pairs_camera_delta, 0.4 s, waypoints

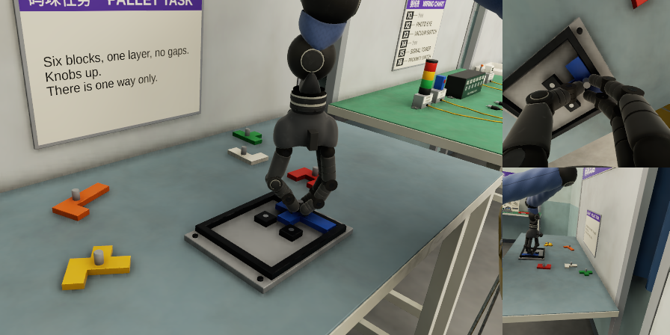R 91 63 794, -2 91 42, 99 -5 14, 1, tips 0 -14 176, 15 13 179, -15 5 176. Camera 426, 7 -91 -41

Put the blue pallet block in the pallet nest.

position x=+0 y=+3 z=+1 grip=+4 thumb thumb_x=+0 thumb_y=-3 thumb_z=+0 index index_x=+0 index_y=+2 index_z=+0 middle middle_x=+0 middle_y=+3 middle_z=+0
